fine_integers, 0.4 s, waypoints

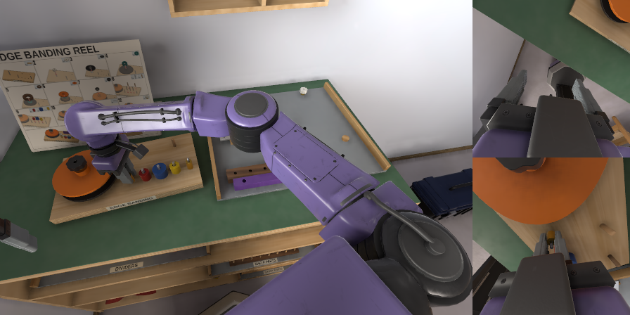R 566 39 854, 0 0 -100, 83 -56 0, 17. L 428 276 950, 0 0 -100, 0 -100 0, 94. Base. Head -31 52. Camera 114 -39 1383, 52 -32 -79, -52 -85 0
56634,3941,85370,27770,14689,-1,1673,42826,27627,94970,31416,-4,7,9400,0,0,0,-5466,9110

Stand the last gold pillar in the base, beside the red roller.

56658,3951,86435,27771,14690,0,2673,42832,27624,94965,31419,-7,15,9400,-1,0,-1,-5490,9105
